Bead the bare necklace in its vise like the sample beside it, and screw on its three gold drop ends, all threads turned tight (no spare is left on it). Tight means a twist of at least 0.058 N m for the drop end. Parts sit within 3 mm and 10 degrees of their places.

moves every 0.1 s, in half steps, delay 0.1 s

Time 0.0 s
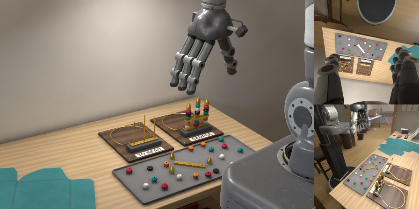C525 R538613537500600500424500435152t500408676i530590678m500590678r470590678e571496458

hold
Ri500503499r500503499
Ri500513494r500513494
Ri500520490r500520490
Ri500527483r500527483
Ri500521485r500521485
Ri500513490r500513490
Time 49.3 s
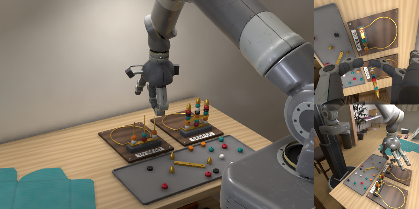C525 R506660588497600506459493591014t500480657i530622660m500518660r470621661e527536501

R549494453500406500500i500502498
R547512453500404500500r500504496
R541524457500404500500r500505496
R538528462500406500500e551486517
R536532464498406502500e547494521
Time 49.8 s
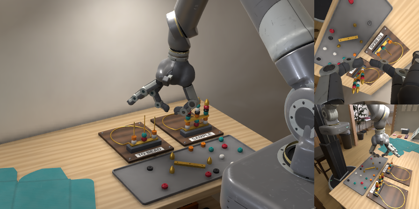C525 R519661575493600502403492522015t500480657i530624657m500518660r470623659e544526503

R534538466498406502500r500501499
R534544468498406502500
R532548468498406500500
R528554472498406502500
R524560474498408502500
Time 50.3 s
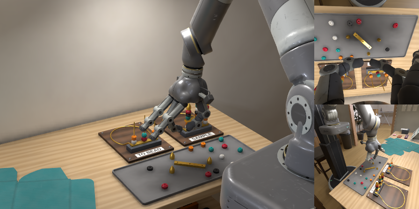C525 R528673565493600494424491436015t500480657i530624657m500518660r470625657e557529512

R519562481500418500500
R513558485500430500500
R507546492498452500500
R502530498498472500500
R502514500500486500500
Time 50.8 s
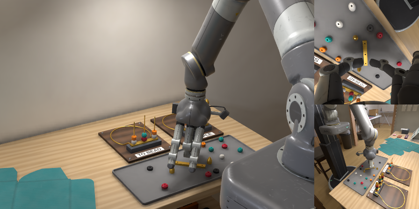C525 R532688561498599489478489403015t500480657i530624657m500518660r470625657e560538520

R500504498
hold
hold
R500518500
R500534500
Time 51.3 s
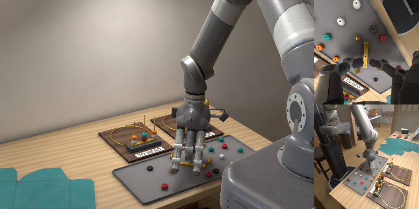C525 R532689561498599490482490402015t500480657i530624657m500518660r470625657e560540520

R500530500e489520509
R500518500
R500510500
R500506500
hold
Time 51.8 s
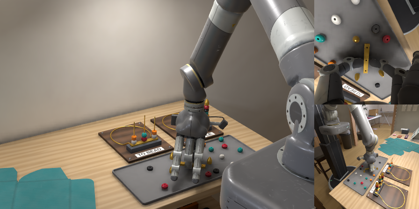C525 R532696561498599490482489402015t500480657i530624657m500518660r470625657e559543522

hold
hold
Rt500505500m500495500
hold
Rm500495500
Rt500504500m500495500
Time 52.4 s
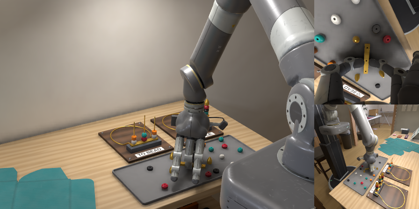C525 R532696561498599490482489402007t500484657i530624657m500514660r470625657e559543522

Rt500499500m500499499
Rt500500499i500497503m500497498r500497502
Ri500494505r500495504
Rt500502499i500493506m500496498r500493506
Ri500492506r500493505
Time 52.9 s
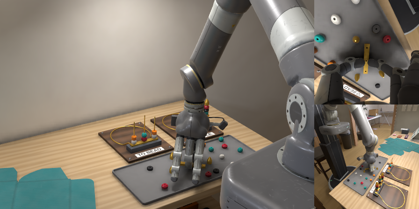C525 R532696561498599490482489402006t500483658i530619661m500513660r470620661e559543522

Ri500493505m500497499r500492506
Ri500494504r500494504
R500496500t500503499i500494504m500494498r500494504
R500488500i500492505m500494497r500492505
R500480500t500504498i500492505m500494497r500492505
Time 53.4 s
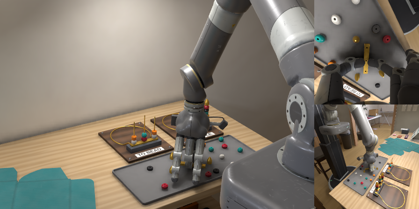C525 R532695561498599490482489402006t500483658i530609669m500512660r470609669e559542522

R500472500i500492505m500494497r500492505
R500470500500502500500i500492505r500492505
R500472500500506500500i500492504r500492504
R496464502500520500500
R492448506500542500500
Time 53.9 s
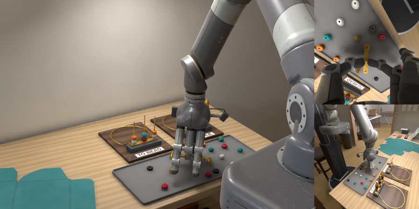C525 R532686561497599490475490404006t500483658i530597675m500512660r470597675e560536518

R483438511500566500500i500498501r500498501
R471438518498582500500
R463446524498588500500
R460454527500590500500e458480469
R458462527500592500500
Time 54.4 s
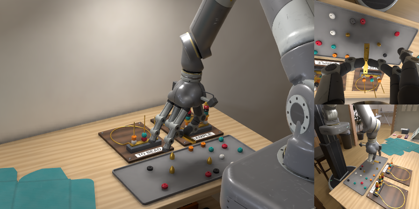C525 R523671567491599495415489449006t500483658i530595676m500512660r470595676e553528509

R454468529500592500500
R452472531500590500500
R452474531500590500500
R448478531500592500500
R444482536500592500500
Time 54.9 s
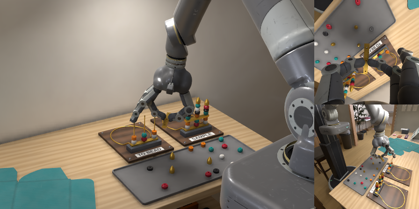C525 R510663576490599503407489534006t500483658i530595676m500512660r470595676e539529503

R442488538500584500500e426534477
R444494536502572500500e431540482
R454500527502556498500
R471506518500536500500
R485510511500518500500
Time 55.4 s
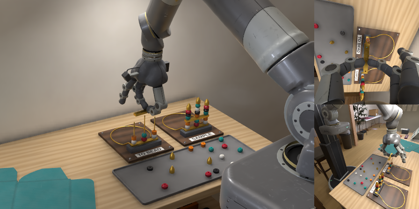C525 R497662584494600508444490582006t500483658i530595676m500512660r470595676e523538499

R496506504502506500500
hold
hold
hold
R500504502
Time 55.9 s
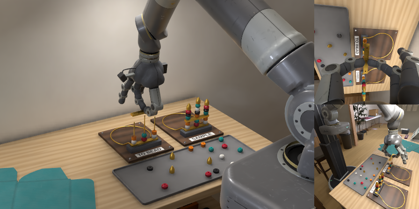C525 R496662585495599509446490584006t500483658i530595676m500512660r470595676e522539499

R500510504
R500514502
R500518500
R500516500
R500516500
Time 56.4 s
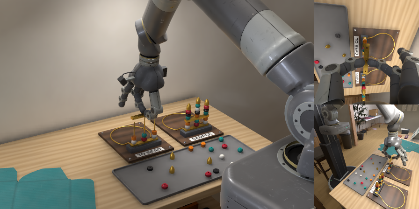C525 R496666585495599509446490584006t500483658i530595676m500512660r470595676e522542501

R500516500
R500518500
R500526500
R502536500
R502546500
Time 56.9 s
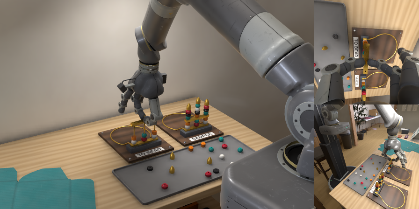C525 R496673585495599509446490584006t500483658i530595676m500512660r470595676e521545503

R500550500
R500536500
R500516500
R500502500
hold
